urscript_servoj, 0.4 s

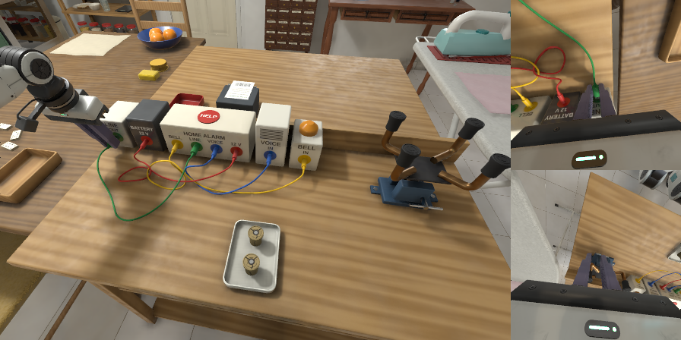R joints 73 85 -49 123 93 -93 26, 407 -368 210, 33 7 -94, -21 98 0, 22. L joints 62 60 -56 69 72 -77 5, 584 498 47, 31 0 -95, 0 100 0, 15. Torso joints 318. Base. Head 10 47. Camera 148 14 487, 67 12 -73, 18 -98 0
servoj([1.2700, 1.4854, -0.8538, 2.1457, 1.6252, -1.6226, 0.4468]) # right
rq_move(212) # right
servoj([1.0902, 1.0485, -0.9687, 1.2077, 1.2633, -1.3389, 0.0825]) # left
rq_move(224) # left
set_torso([0.318])
set_base([0.000, 0.000, 0.0000])
set_head([0.1771, 0.8214])

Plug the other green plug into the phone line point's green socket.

servoj([1.2703, 1.4806, -0.8545, 2.1427, 1.6230, -1.6250, 0.4478]) # right
servoj([1.1045, 1.0177, -0.9714, 1.1624, 1.2496, -1.3367, 0.0670]) # left
rq_move(254) # left
set_base([0.000, 0.000, -0.0002])
